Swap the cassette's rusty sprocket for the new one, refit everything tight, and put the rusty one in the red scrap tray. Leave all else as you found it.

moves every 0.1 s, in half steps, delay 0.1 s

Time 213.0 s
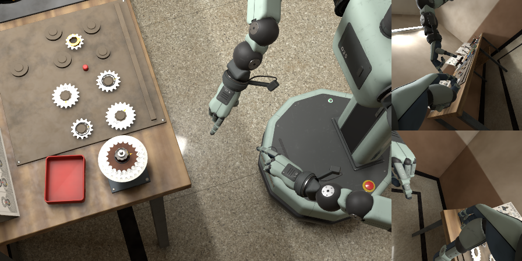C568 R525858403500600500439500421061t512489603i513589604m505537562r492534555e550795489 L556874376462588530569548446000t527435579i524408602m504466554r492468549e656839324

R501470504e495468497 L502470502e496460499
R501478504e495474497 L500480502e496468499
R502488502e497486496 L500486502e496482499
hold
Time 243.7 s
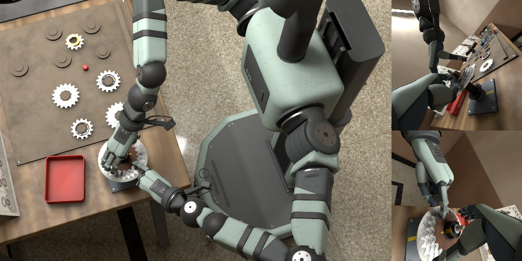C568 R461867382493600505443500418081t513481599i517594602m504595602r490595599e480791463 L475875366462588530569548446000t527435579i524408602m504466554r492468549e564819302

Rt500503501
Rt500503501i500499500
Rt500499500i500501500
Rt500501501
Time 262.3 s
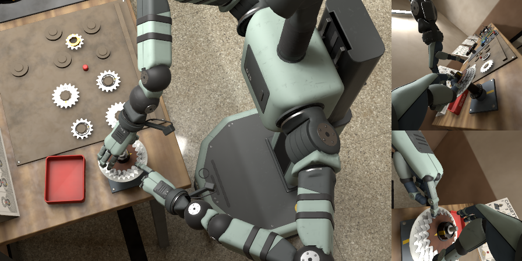C568 R459864382492600506433500426081t513487602i518588605m504592604r489572601e483789459 L477873365462588529569548446000t527435579i524408602m504466554r492468549e568818302

Rt500502501m501498501r503461457
hold
hold
Rr500499495
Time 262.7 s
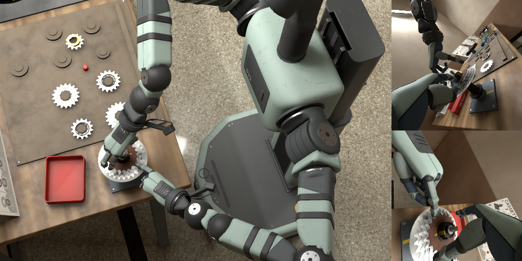C568 R459864382492600506433500426081t513489603i519587605m505590605r492534559e483789459 L477873365462588529569548446000t527435579i524408602m504466554r492468549e568818302

Rr500500496
hold
hold
hold
hold
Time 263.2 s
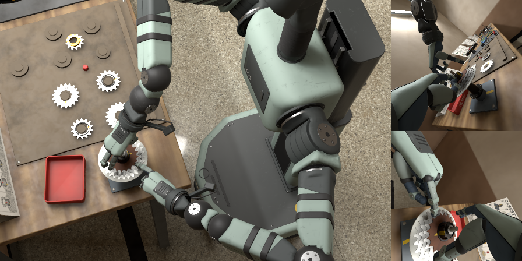C568 R459864382492600506433500426081t513489603i519587605m505590605r492534555e483789459 L477873365462588529569548446000t527435579i524408602m504466554r492468549e568818302

hold
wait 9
R501502504503500504500 L493508509
R499506504506500509500 L484514517
R499508506506500511500 L488510512
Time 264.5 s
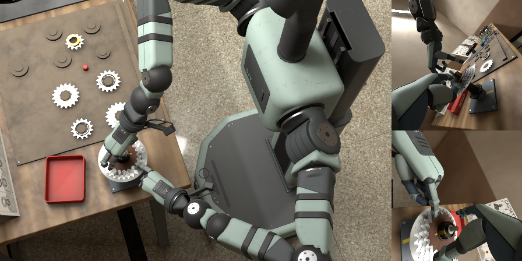C568 R459865382489599509433499426081t513489603i519588605m505590605r492534555e484788458 L475875366462588530569548446000t527435579i524408602m504466554r492468549e565817303

R499506506506500509500
hold
hold
hold
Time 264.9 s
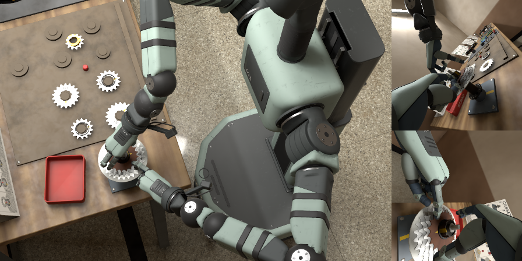C568 R459866382485598511433499426081t513489603i519588605m505590605r492534555e485788456 L475875366462588529569548446000t527435579i524408602m504466554r492468549e564817303

hold
hold
hold
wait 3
L501502504
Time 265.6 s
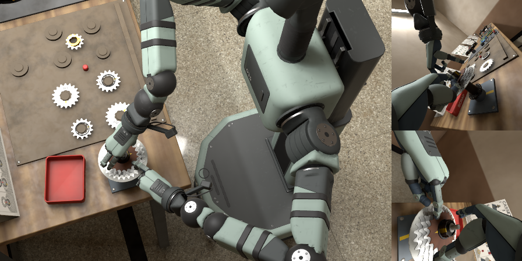C568 R459866382485598511433499426081t513489603i519588605m505590605r492534555e485788456 L475875366462588529569548446000t527435579i524408602m504466554r492468549e564817303

L501506504
L502508502
L502508502
L502508502
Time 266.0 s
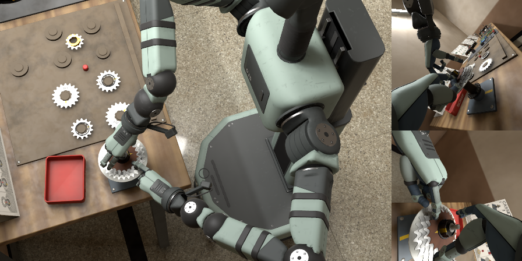C568 R459866382485598511433499426081t513489603i519588605m505590605r492534555e485788456 L475877366462588530569548446000t527435579i524407602m504466554r492468549e563818303

L500510502
L500510502
L500512502
L500498502
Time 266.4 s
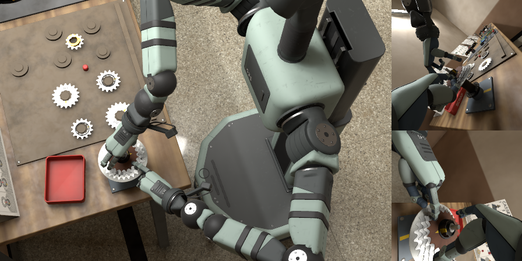C568 R459866382485598511433498426081t513489603i519588605m505590605r492534555e485788456 L475878366461587530569549447000t527435579i525404601m504466554r492468549e563819303

hold
Li499504501
Li499504501
Li499505501
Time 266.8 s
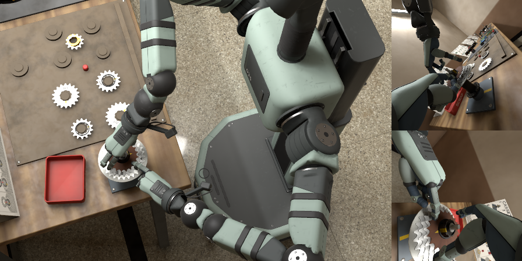C568 R459866382486598511433499426081t513489603i519588605m505590605r492534555e485788456 L475878366462587530569549446000t527435579i524406601m504466554r492468549e563818303

Li499505502
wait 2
Li499505502
hold
Li499505502
hold
R500506502 L502502502i499505502
R500512502 Li499506502
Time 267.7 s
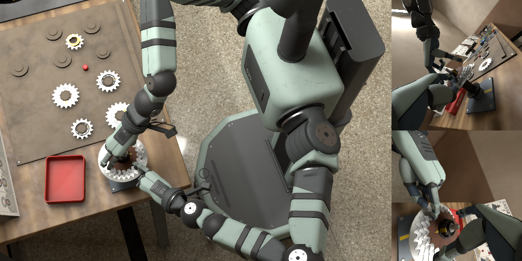C568 R459866382485598511433498426081t513489603i519588605m505590605r492534555e485788456 L475877367462587530569549446000t527435579i524407602m504466554r492468549e563818303

R502516502
R503516504
R503512504
R503508504
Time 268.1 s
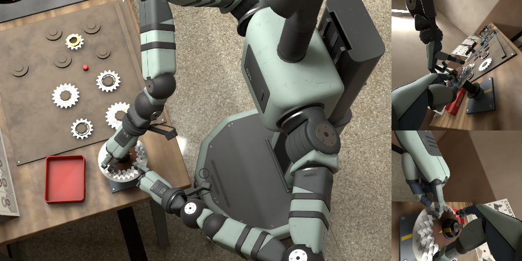C568 R459869382485598511433498426081t513489603i519588605m505590605r492534555e484790455 L475877367462587530569549446000t527435579i524407602m504466554r492468549e563818303

Li500506502
Ri501501500
hold
hold
